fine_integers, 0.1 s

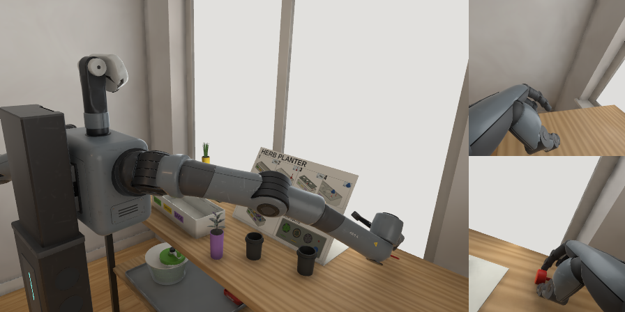R 655 -607 28, 23 30 -92, 96 -21 17, 12, tips 17 26 124, 25 65 125, 6 44 65, -13 42 59. L 391 548 106, 74 -9 -67, -8 -100 5, 29, tips 17 -15 123, 26 -77 125, 6 -44 75, -13 -40 67. Camera -350 -885 616, 71 64 -29, 68 -73 3
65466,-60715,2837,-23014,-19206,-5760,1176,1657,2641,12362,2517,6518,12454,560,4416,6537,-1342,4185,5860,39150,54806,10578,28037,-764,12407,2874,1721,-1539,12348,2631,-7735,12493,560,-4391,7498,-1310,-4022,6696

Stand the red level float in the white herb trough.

65370,-60831,3323,-23008,-19198,-5774,0,1843,3044,12260,2516,6104,12343,560,4416,6736,-1321,4108,5920,39186,54794,10551,28035,-760,12409,2910,1710,-1501,12370,2651,-7753,12496,560,-4388,7433,-1312,-3951,6697
